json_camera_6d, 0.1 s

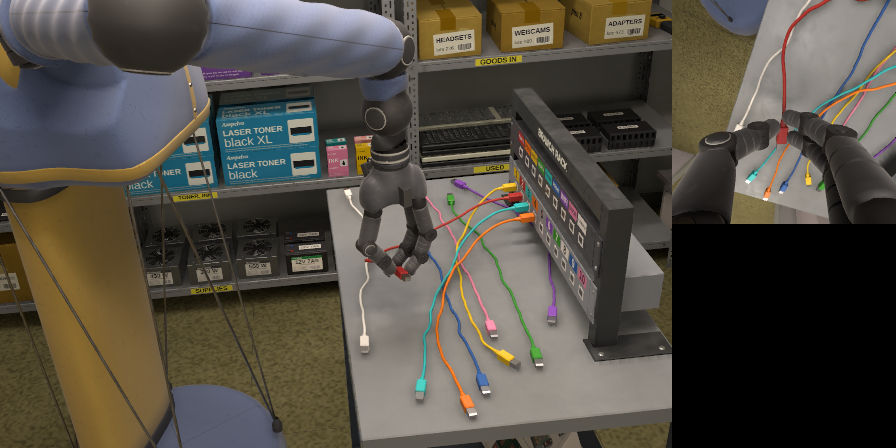R 102 62 1305, 10 88 47, 90 -28 33, 5, tips 0 -17 176, 15 7 178, -15 15 179. Base. Camera 802, -7 -87 -49
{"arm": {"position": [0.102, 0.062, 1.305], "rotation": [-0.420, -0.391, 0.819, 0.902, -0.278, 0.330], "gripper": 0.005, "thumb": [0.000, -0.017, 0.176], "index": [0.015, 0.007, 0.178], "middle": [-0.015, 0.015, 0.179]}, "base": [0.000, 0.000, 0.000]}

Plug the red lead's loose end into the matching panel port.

{"arm": {"position": [0.109, 0.012, 1.319], "rotation": [-0.542, -0.356, 0.761, 0.833, -0.349, 0.429], "gripper": 0.000, "thumb": [0.000, -0.007, 0.172], "index": [0.015, -0.001, 0.174], "middle": [-0.015, 0.005, 0.175]}, "base": [0.000, 0.000, 0.000]}
